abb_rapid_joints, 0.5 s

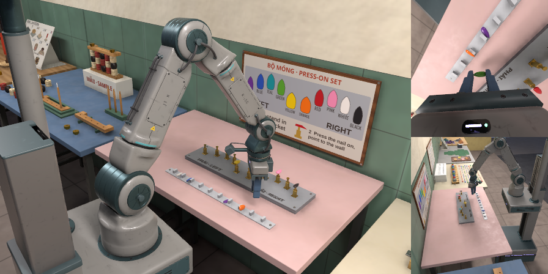R joints -6 26 -14 121 10 34 22, 480 -43 881, 0 -1 -100, 61 79 -1, 28. Torso joints 500. Base. Camera -279 -731 1581, 56 69 -45, 78 -63 1
MoveAbsJ [-6.0,26.3,-13.8,121.0,10.4,33.8,22.5], vmax, fine, tool0;
g_MoveTo 27.7;
Set_torso [499.6];
Set_base [0.0,0.0,0.0];

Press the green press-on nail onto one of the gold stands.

MoveAbsJ [-6.7,26.8,-9.5,117.9,7.6,35.6,8.5], vmax, fine, tool0;
g_MoveTo 0.3;
Set_torso [500.7];
Set_base [0.1,0.0,0.0];
